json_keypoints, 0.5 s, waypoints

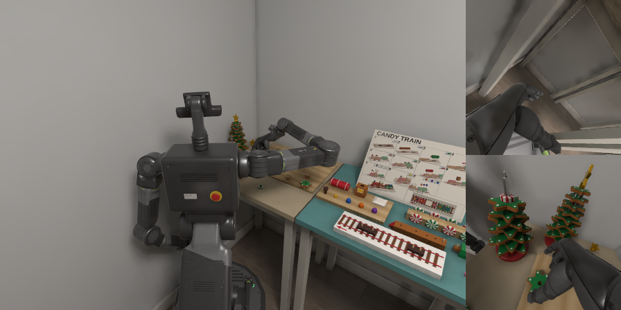R 405 -236 951, -32 26 -91, 63 77 0, 60, tips 15 -5 125, 15 98 125, 7 43 74, -10 41 66, -21 39 59. L 180 0 494, -18 -96 -23, -94 10 33, 96, tips 15 12 123, 21 -106 124, 4 -106 125, -13 -107 122, -28 -104 102. Base. Camera -873 -218 1670, 87 9 -49, 7 -100 -6
{"right": {"points": [443.1, -267.3, 1060.1, 379.2, -267.0, 950.8, 430.3, -204.8, 950.8], "thumb": [14.9, -4.6, 124.5], "index": [15.1, 98.4, 125.3], "middle": [6.6, 43.4, 73.9], "ring": [-9.6, 40.5, 66.1], "little": [-21.1, 39.2, 59.5]}, "left": {"points": [201.3, 114.7, 520.8, 125.4, 5.5, 512.8, 234.3, -5.9, 474.5], "thumb": [15.0, 12.0, 123.1], "index": [21.1, -105.7, 124.2], "middle": [4.0, -106.2, 125.3], "ring": [-12.5, -106.9, 121.5], "little": [-28.2, -104.4, 102.2]}, "base": [0.0, 0.0, 0.000]}

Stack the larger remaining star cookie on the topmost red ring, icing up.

{"right": {"points": [445.0, -282.4, 1027.0, 381.6, -283.7, 917.4, 431.5, -220.6, 917.4], "thumb": [15.0, -4.6, 124.6], "index": [15.2, 98.3, 125.0], "middle": [6.6, 44.0, 73.1], "ring": [-9.6, 40.7, 65.9], "little": [-20.8, 39.1, 59.4]}, "left": {"points": [201.5, 114.9, 520.6, 125.6, 5.6, 512.7, 234.5, -5.8, 474.5]}}
